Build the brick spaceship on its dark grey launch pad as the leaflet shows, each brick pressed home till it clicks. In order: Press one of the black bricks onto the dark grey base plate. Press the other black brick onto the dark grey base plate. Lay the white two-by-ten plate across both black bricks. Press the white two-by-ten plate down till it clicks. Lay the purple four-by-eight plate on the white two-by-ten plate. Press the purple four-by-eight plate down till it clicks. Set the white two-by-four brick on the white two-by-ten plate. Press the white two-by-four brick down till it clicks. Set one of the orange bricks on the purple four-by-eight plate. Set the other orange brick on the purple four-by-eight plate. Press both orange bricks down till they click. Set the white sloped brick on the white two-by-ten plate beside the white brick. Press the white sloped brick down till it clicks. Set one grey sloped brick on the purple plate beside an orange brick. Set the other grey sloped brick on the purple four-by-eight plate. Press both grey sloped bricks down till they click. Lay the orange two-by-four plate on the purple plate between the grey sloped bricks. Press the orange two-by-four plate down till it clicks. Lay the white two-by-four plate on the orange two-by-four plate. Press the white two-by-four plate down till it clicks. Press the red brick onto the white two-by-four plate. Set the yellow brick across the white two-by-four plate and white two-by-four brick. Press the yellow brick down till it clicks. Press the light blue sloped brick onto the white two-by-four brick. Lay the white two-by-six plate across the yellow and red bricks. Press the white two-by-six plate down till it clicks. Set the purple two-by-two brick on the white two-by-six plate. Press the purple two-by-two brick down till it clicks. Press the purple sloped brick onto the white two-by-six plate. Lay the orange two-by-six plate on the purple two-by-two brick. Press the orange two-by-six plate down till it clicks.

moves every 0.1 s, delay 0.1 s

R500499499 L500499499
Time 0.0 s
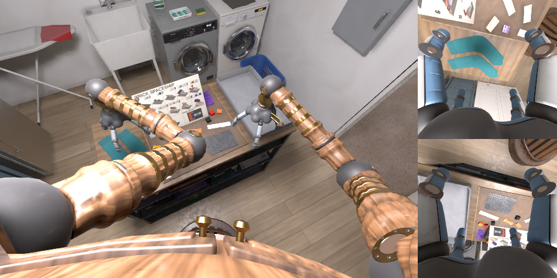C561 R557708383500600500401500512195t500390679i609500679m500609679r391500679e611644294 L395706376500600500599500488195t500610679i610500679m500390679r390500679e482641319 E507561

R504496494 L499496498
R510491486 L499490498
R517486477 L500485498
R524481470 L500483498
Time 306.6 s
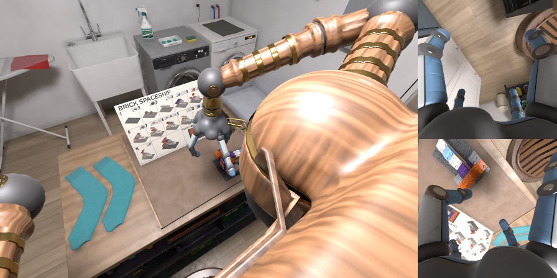C548 R498642367500600501413501451099t500441678i644500659m500560678r353500657e594531367 L322649224500600500565500576195t500610679i610500679m500390679r390500679e401591289 E450548

R493490495
hold
hold
R500499498
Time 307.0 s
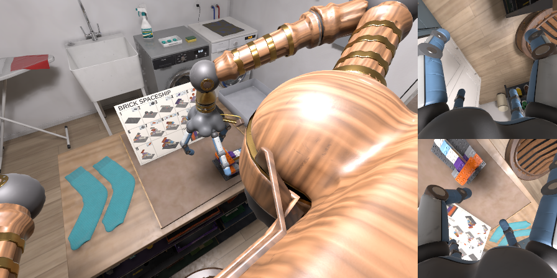C548 R496638366500600501413500451100t500440679i646500658m500560678r354500657e593530368 L322649224500600500565500576195t500610679i610500679m500390679r390500679e401591289 E450548

hold
R500499498
hold
hold
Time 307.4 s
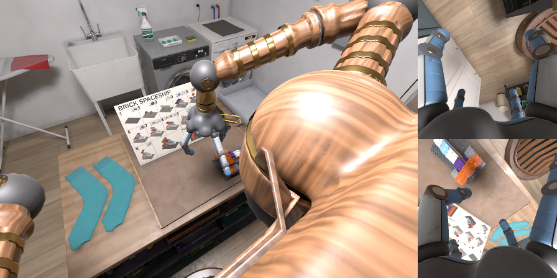C548 R495638366500600500413500451100t500440679i646500658m500560678r354500657e593530368 L322649224500600500565500576195t500610679i610500679m500390679r390500679e401591289 E450548

hold
hold
hold
hold
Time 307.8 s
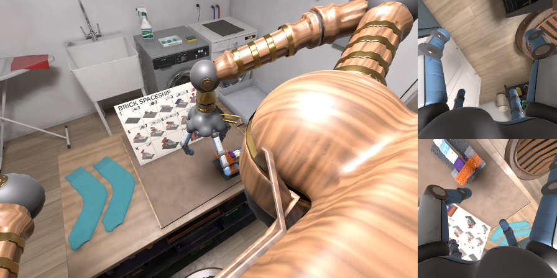C548 R496638366500600500413500451100t500440679i646500658m500560678r354500657e593530368 L322649224500600500565500576195t500610679i610500679m500390679r390500679e401591289 E450548

hold
hold
hold
hold
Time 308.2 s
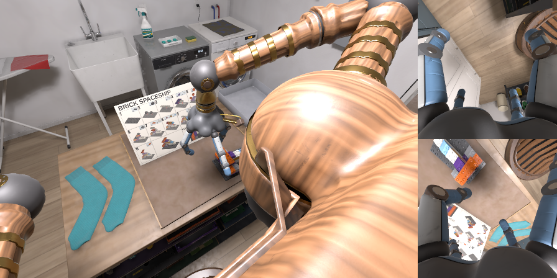C548 R496638366500600500413500451100t500440679i646500658m500560678r354500657e593530368 L322649224500600500565500576195t500610679i610500679m500390679r390500679e401591289 E450548

done
